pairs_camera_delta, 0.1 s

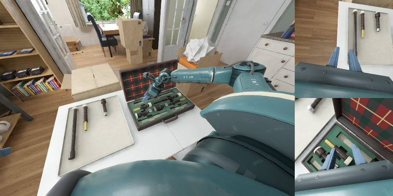R -16 -3 648, -53 53 66, 22 -66 71, 42. L -440 163 293, -17 18 97, 96 -18 20, 25. Base. Head -35 43. Camera 538, 0 -73 -68

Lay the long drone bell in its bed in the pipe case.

R: position x=-46 y=+7 z=-7 rotation rx=+0.1 ry=+6.7 rz=+6.8 | L: position x=+0 y=+0 z=+0
